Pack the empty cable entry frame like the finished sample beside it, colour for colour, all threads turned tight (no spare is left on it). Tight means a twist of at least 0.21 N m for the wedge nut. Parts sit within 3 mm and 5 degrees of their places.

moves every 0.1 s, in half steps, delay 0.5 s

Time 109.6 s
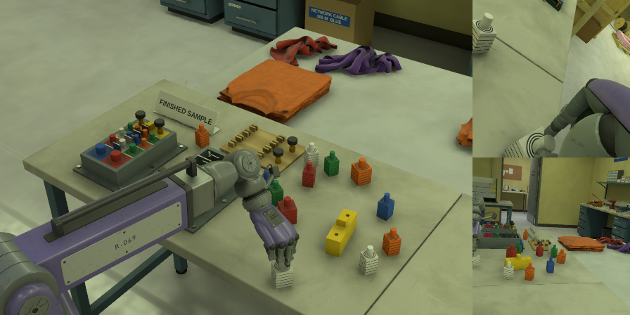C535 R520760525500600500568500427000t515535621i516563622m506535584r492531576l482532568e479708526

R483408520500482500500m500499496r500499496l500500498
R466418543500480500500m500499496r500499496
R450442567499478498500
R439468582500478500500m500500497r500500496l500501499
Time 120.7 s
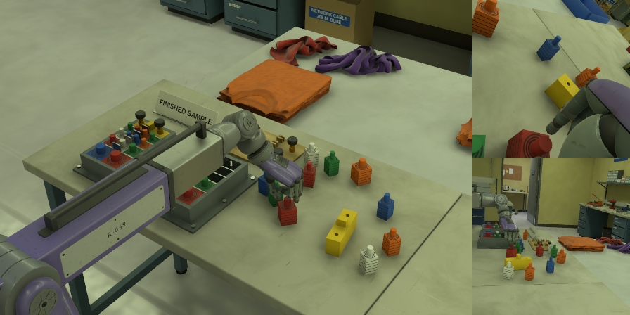C535 R525759577500600500597500478013t515525622i515570623m507536587r491532578l482532570e481708560

Rt500505500i501495500
hold
Rt500504500i501495499
Rt500504500i501495499
Ri500497499
Rt500504500i500501500
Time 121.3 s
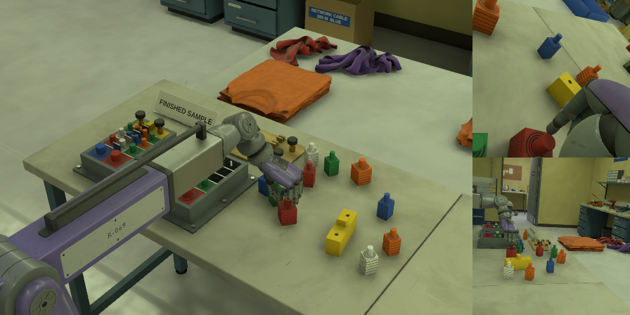C535 R525760577500600500597500477013t515525622i515570623m507536587r491532578l482532570e481709560

Rt500501500i499505501
Rt500504498i500499500m500499498r500499498l501500499
Rt501510497i501493499m500498496r500499496l501499496
Ri501491498m500498496l502499496
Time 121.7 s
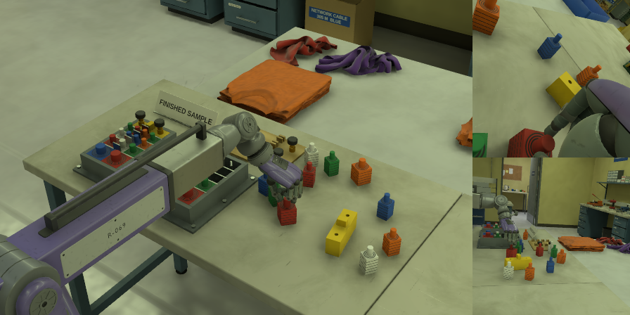C535 R525760577500600500597500477004t515531622i516563622m507536587r491532578l482532570e481709560

Rm500498496r500499496l502499496
R500488496m500498496r500499496l501499496
R500472496500498500500m500498496r500499496l501499496
R499446498500492500500m500499496r500499496l501499496
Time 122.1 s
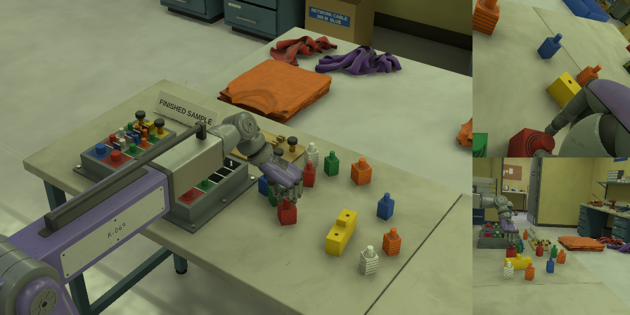C535 R525760577500600500597500477003t515533622i515566623m507536586r491532578l482532570e481709560

R497418499500484500500m500499496r500499496l501500496
R484402504500478500500m500499496r500499496
R464400513500474500500m500499496r500499496
R437420524500474500500m500499496r500499496l500500498
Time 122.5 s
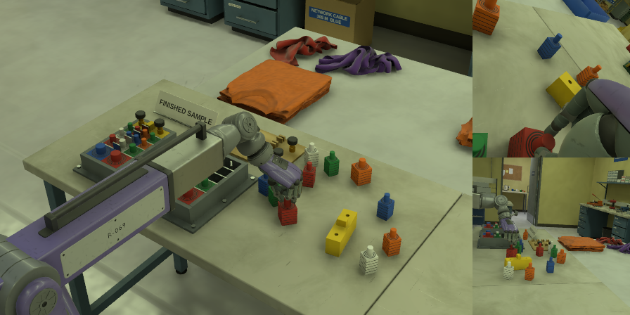C535 R525759577500600500597500477000t515536621i516564622m507534581r491530574l484531564e481708560

R414450534500472500500
R400478540500472500500m500500497r500500496l500501499
R392492543500472500500
R394496542501474502500
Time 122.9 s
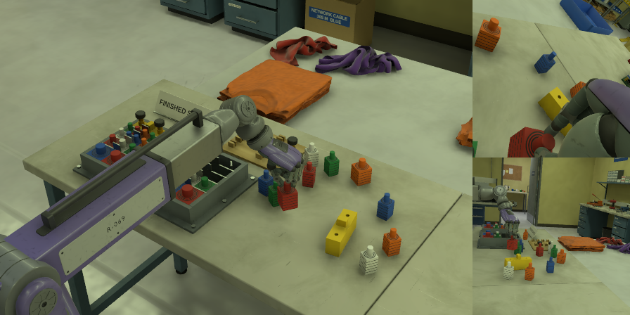C535 R524745578500600500599500487000t515535621i516564622m507532577r491529570l484530559e480696558

R393498545501472502500t500508497m500501498r500500497
R395498544503472501500
R393498545503472501500
R394498542501474502500
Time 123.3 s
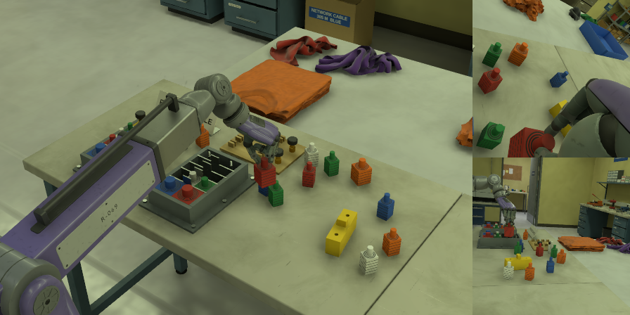C535 R508734585500600499600500506000t515535621i516564622m507532573r492528567l484530557e467687558

R395498544501474502500
R402510541501476502500
R413530536501480502500
R437544524501488502500
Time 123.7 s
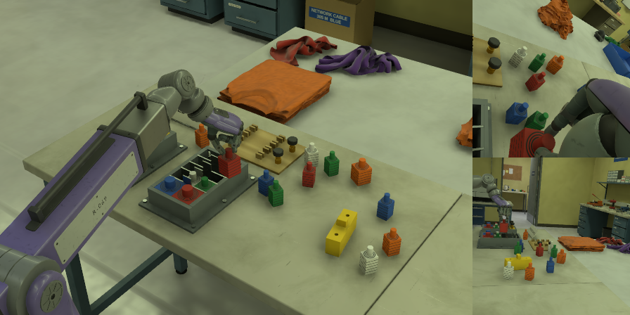C535 R486734595501600500597499526000t515536621i515564622m507533570r492528565l483531556e449687561

R466544512
R492532501500498500500
R501514497
R501502497
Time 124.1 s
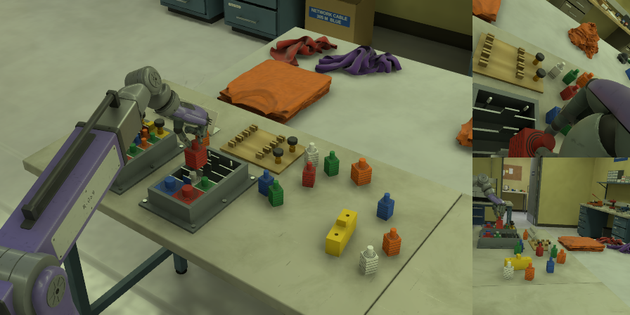C535 R465734604501600500590500543000t515536621i515564622m507533570r492528565l483531556e434688565

hold
hold
R502498499501504502500
R503500501503508503500
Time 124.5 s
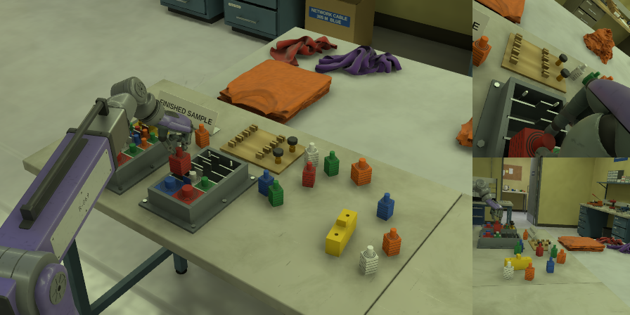C535 R456743608500600500588500548000t515536621i515564622m507533570r492528565l483531556e428695567

R503500501503510503500
R502500499
R501502497
R501506497
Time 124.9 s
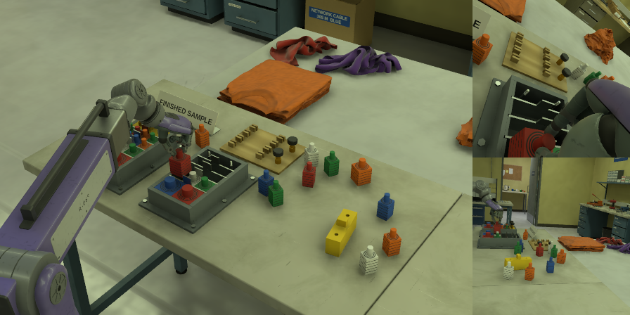C535 R456743608500600500588500548000t515536621i515564622m507533570r492528565l483531556e428695567

R501508497
R499510498t502508497
R499510498
R499510498
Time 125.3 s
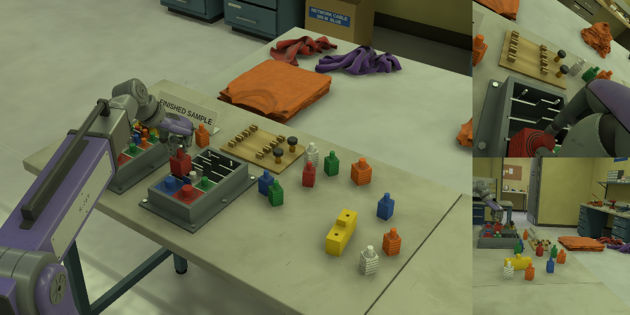C535 R457744608499600501590501543000t515536621i515564622m507533570r492528565l483531556e428695568

R501508497
R501508497
R501508497
R499510498
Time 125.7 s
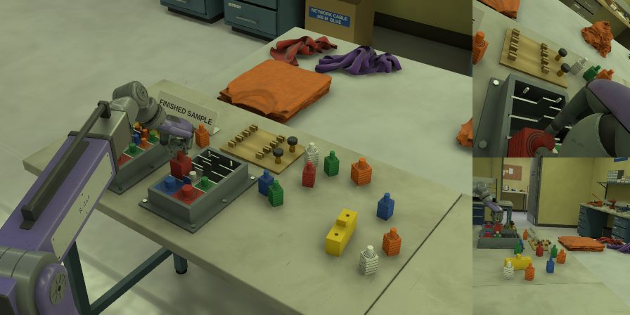C535 R457746608499600501590501543000t515536621i515564622m507533570r492528565l483531556e428697568

R499510498
R501510497
R501508497
R501510497
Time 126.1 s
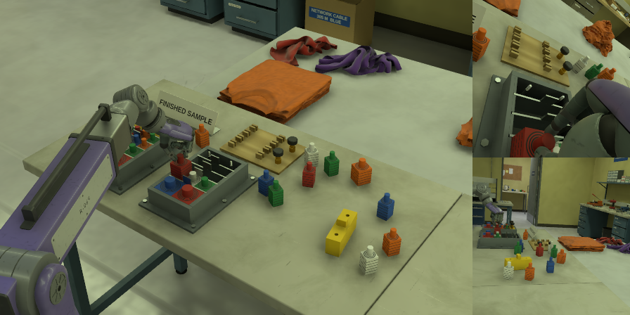C535 R457748608499600501590501543000t516536621i515564622m507533570r492528565l483531556e428699568

R499510498
R499510498
R499508498
R501508497
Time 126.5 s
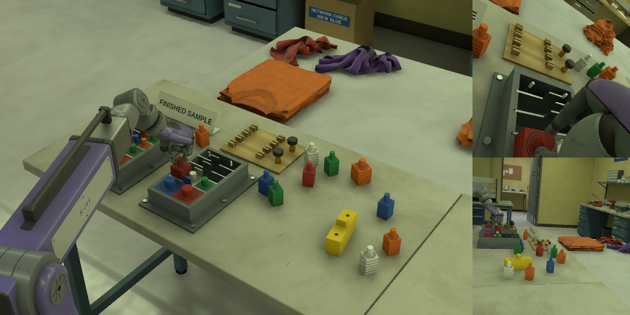C535 R457751608499600501590501543000t516536621i515564622m507533570r492528565l483531556e428701568

R501508497
R501510497
R499510498
R499508498
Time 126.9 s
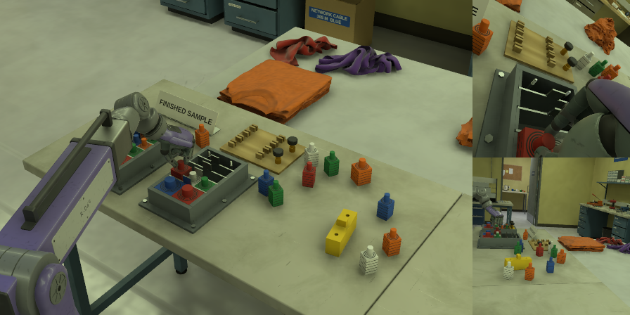C535 R457753608499600501590501543000t516536621i515564622m507533570r492528565l483531556e428703568

R501508497
R501508497
R501506497
R499502498
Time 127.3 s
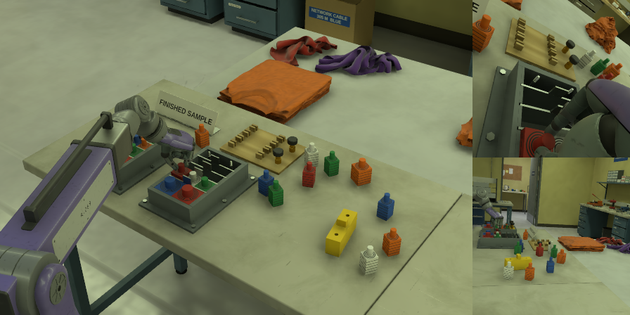C535 R457755608499600501590501543000t516536621i515564622m507533570r492528565l483531556e428705568

hold
R501498497
hold
hold
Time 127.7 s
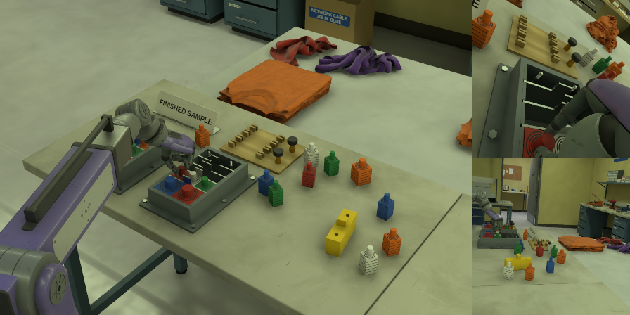C535 R457758608499600501590501543000t516536621i515564622m507533570r492528565l483531556e428707567

hold
hold
R500498500
Rt500505498i501494499
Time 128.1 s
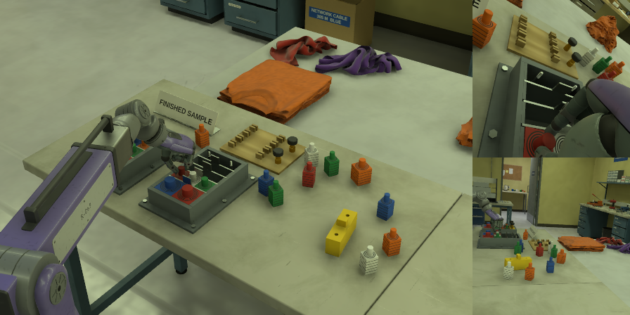C535 R457758608499600501590501543000t516536621i515565622m507533570r492528565l483531556e428707567

Rt500501500i500498500r500500499l500500501
Rt501500500i500501500r499500500l499500500
Rt500499500r499500500l501500500
R501500497i500501500r500500499l501500500
Rt500499500i500501500r501500500l501500500
Rt500498500i500502500
hold
Ri500501500m500500501l500500501
Rt500495500i500502500m500502505r499501506l500500506
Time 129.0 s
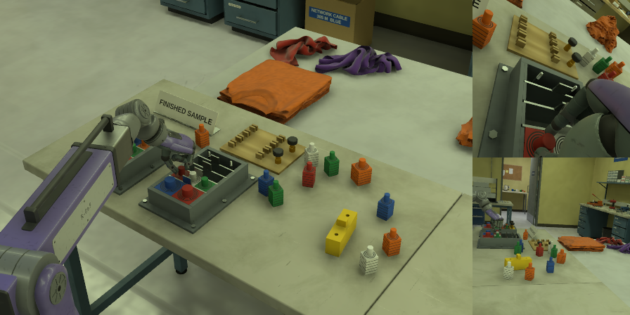C535 R457758608499600501590501543000t515535621i515566622m507533570r491528565l483531556e428707568

Rt500494500m500501510l499500510
Rt500494501m499502512l499500506
Rr500502505l499501508
Rm500502504r500502505l500501506
Rm500501503
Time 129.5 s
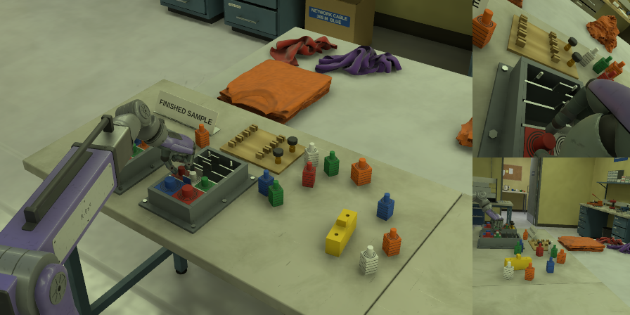C535 R457758608499600501590501543002t515533621i515568622m507533570r492528565l483531556e428707568

Rm500501503r500501503l500501504
R499490498
R499480498m500501502
R499462498
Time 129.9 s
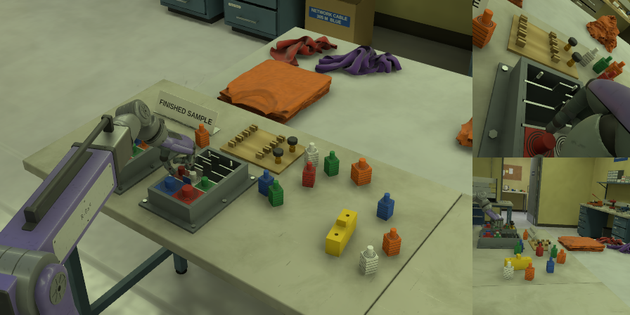C535 R457758608499600501590501543010t515527622i516570622m506535582r491530572l482531564e428707568

R501448497
R501446497
R501456497
R500474500
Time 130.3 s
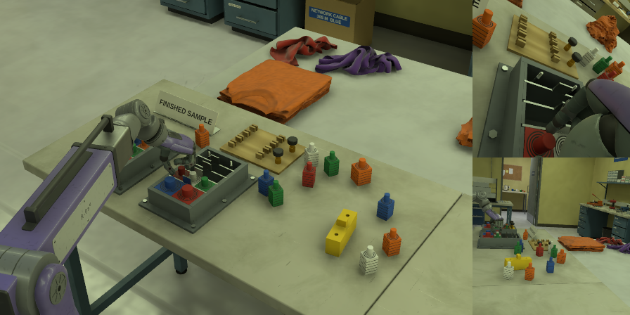C535 R457757608499600501590501543012t515526622i516570622m506536585r492532578l482532570e428707568

hold
hold
R501498497
hold
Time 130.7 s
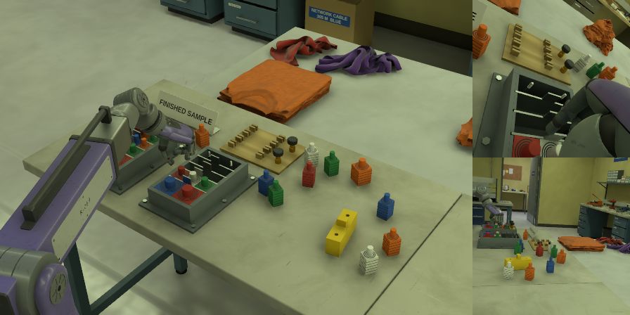C535 R457749608499600501590501543012t515526622i516570622m506537586r492532578l482532570e428699567

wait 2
B505502500
B517506500
B530511500
B536513500
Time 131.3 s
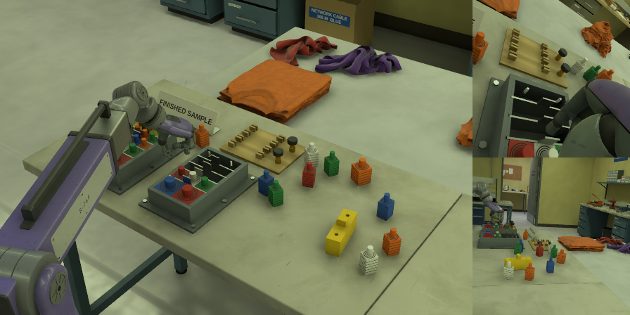C535 R457745608499600501590501543012t515526622i516570622m506537586r492532578l482532570e428697568

B530511500
B516506500
hold
hold
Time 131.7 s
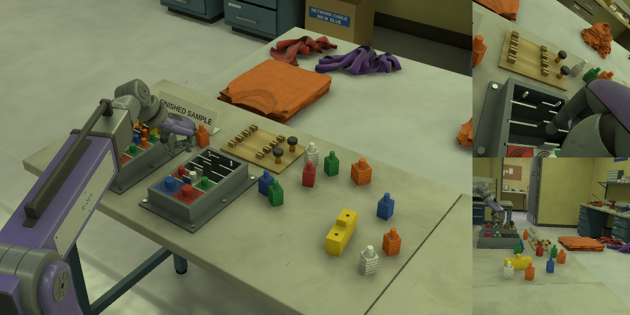C535 R459745611499600501590500543012t515526622i516570622m506537586r492532578l482532570e430697570

hold
hold
hold
hold
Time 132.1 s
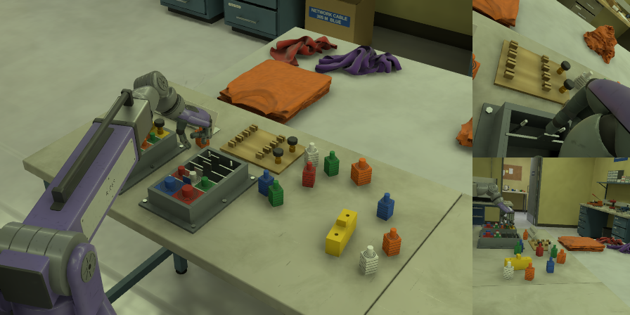C535 R467746621499600501590501543012t515526622i516570622m506537586r492532578l482532570e438697579

hold
R513498490
R531500481
R554500464
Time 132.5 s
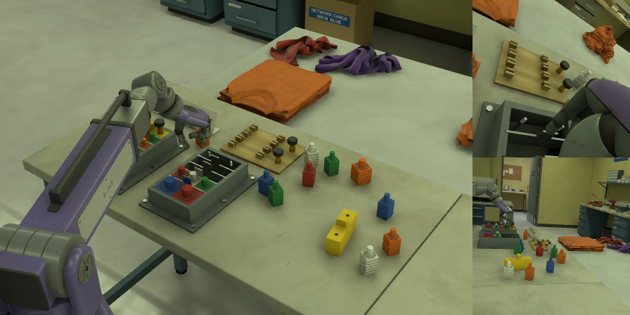C535 R466745620499600501590501543012t515526622i516570622m506537586r492532578l482532570e437697579

R576500453
R588500446500498500500
R593500442
R596502440499498498500
R596502440
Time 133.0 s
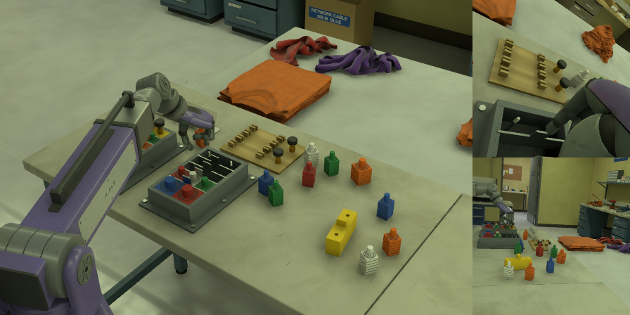C535 R470746618499600501590501543012t515526622i516570622m506537586r492532578l482532570e440697578

R595500441
R595500441
R595500441499498498500
R596502440
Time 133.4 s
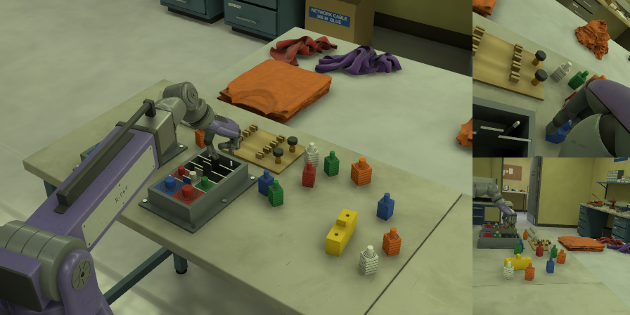C535 R488746606498600501590501544012t515526622i516570622m506537586r492532578l482532570e453697569

R596502440
R595502441
R595500441
R596500438499498498500
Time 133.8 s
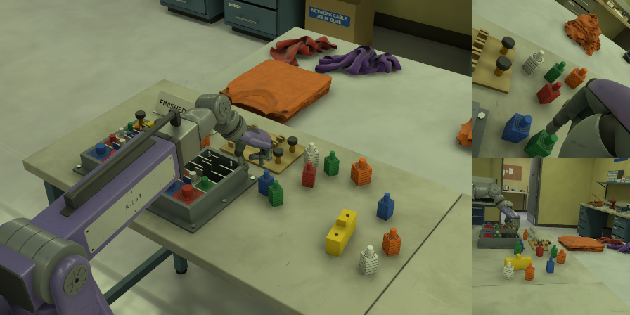C535 R507747595499600501589501545012t515526622i516570622m506537586r492532578l482532570e469698559

R595500441
R596500440
R596500440
R594500439
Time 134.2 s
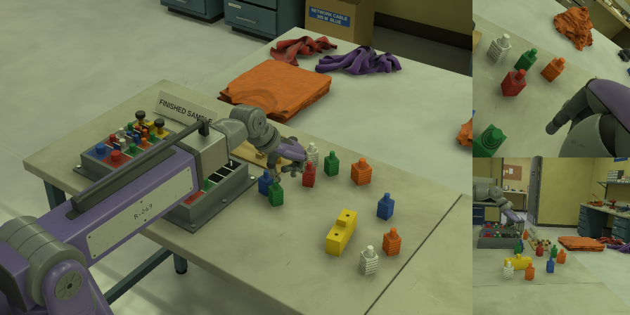C535 R527747583499600500589501546012t515526622i516570622m506537586r492532578l482532570e485698549

R595500441501498497500
R595500441
R595500441
R593502442
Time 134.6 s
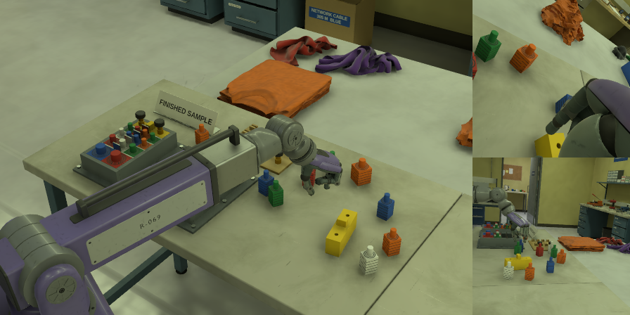C535 R546748571499600500588501547012t515526622i516570622m506537586r492532578l482532570e502699540

R589506443
R577512450500498500500
R551522468
R525528483
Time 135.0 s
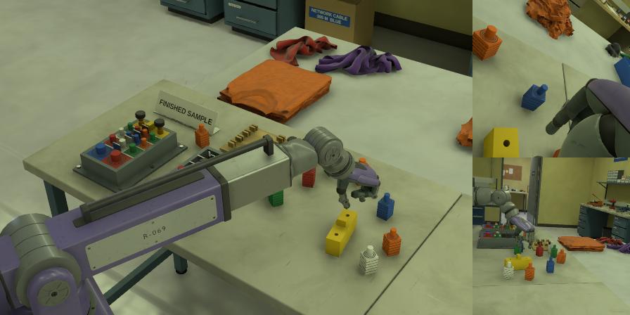C535 R566748559500600501588500548012t515526622i516570622m506537586r492532578l482532570e519699531

R506520493
hold
hold
hold
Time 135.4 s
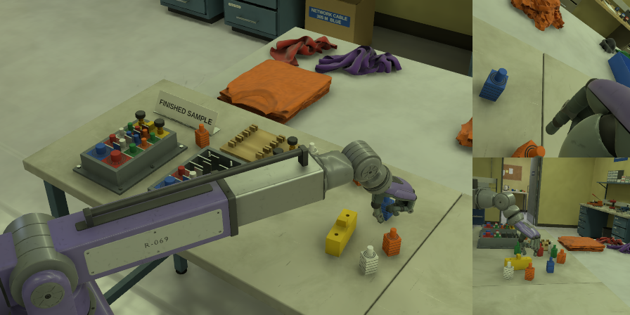C535 R583750548499600501587500549012t515526622i516570622m506537586r492532578l482532570e536700522

R497508499
R496520500497502499500
R496526500
R497524499
R499514498
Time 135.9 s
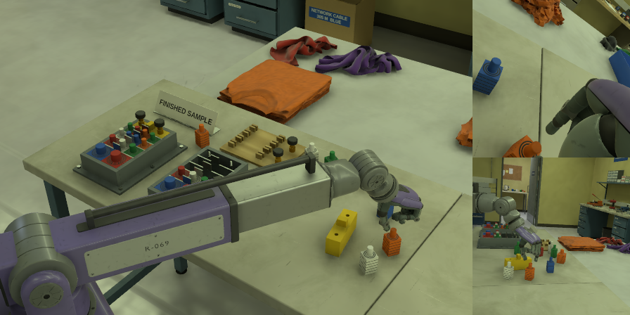C535 R585754547500600501587500549012t515526622i516570622m506537586r492532578l482532570e539704520

hold
hold
hold
Rt500504500i500502501
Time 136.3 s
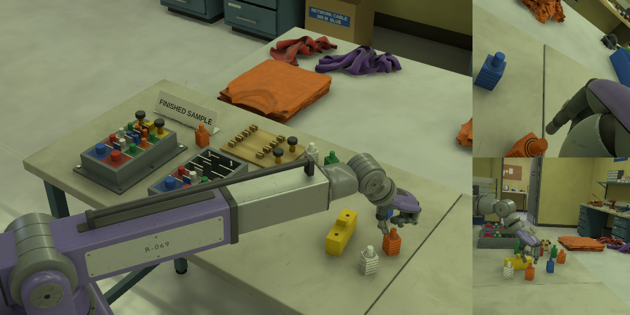C535 R584758547500600499588500548012t515526622i516570622m506537586r492532578l482532570e538707521

Rt500506500i500500501
Ri500498500
Rt500505500i500494500
Rt500505500i500494499
hold
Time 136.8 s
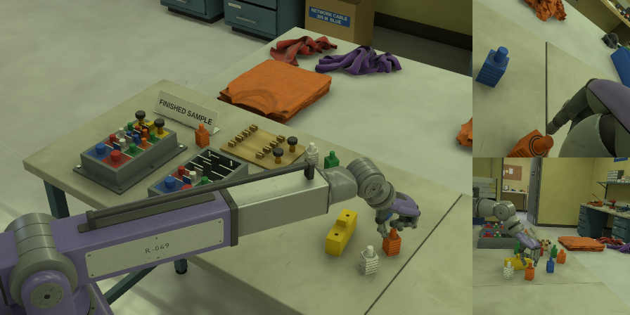C535 R584760547500600499588500548012t515526622i516570623m506537586r492532578l482532570e538709521

Rt500504500i500497500
Rt500504500i500501500
Rt500504500i500501500
Rt499505500i500498500
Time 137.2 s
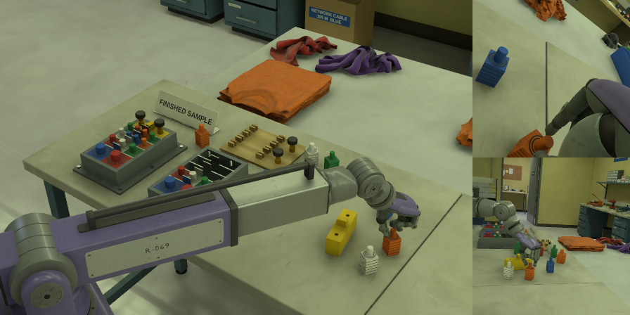C535 R584760547500600499588500548004t515533622i516567623m506537586r492532578l482532570e538709521

Rt499499500
Rt500502498i500501500
Rt501508496i501496499m500499497r500499497l501500498
Rt502511496i501494499m500498496r500499496l502499496
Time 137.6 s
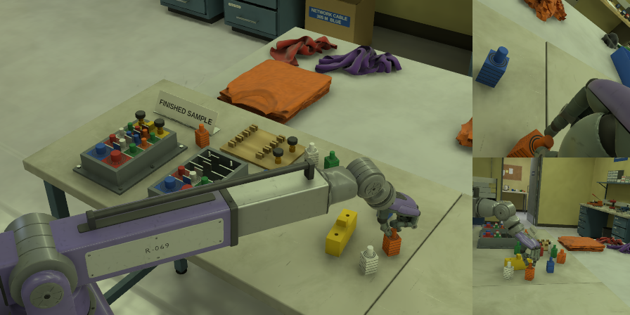C535 R584760547500600499588500548000t515537622i516565623m506537586r492532578l482532570e538709521

Rt501508497m500498496r500499496
Ri501493499m500498496r500499496l502499496
R497490499i501492499m500498496r500499496l501499496
R499476498t501507498i501491498m500498496r500499496l501499496
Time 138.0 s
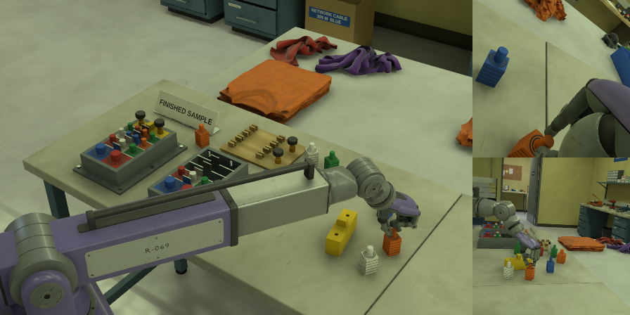C535 R584760547500600499588500548000t515538622i515565623m506537586r492532578l482532570e538708521

R497452499500504500500t501509497m500499496r500499496l501499496
R494424500500512500500m500499496r500499496l501500496
R478410509500520500500i501493499m500499496r500499496
R455414523500522500500m501499496r500499496
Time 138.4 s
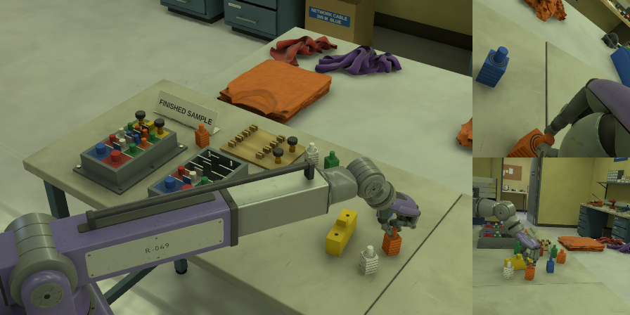C535 R584760547500600499588500548000t515540621i516564623m506535582r492530574l483531565e538709521

R432434535500524500500m501499496r500499496l500501498
R416464542500524500500t500508497m500499496r500500496
R405484546500524500500m500499496
R402494550500524500500
